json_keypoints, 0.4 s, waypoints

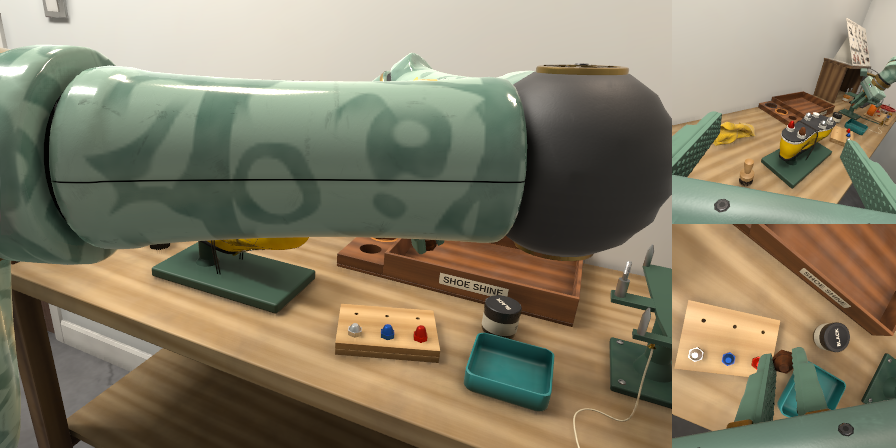R 568 -312 921, 43 1 -90, 76 -54 36, 17. L 348 336 1055, 75 -65 -7, -66 -76 -1, 110. Base. Camera -1 -551 1189, 76 52 -38, 57 -82 3
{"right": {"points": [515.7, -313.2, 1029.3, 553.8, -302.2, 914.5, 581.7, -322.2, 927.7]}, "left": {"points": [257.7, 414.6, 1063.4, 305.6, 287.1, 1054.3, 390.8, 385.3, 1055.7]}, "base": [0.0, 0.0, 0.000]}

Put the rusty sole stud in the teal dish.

{"right": {"points": [491.0, -415.8, 980.8, 559.8, -405.5, 882.6, 565.6, -424.2, 886.7]}, "left": {"points": [257.7, 414.7, 1063.1, 305.7, 287.3, 1054.1, 390.8, 385.6, 1055.4]}, "base": [0.4, 0.9, 0.001]}
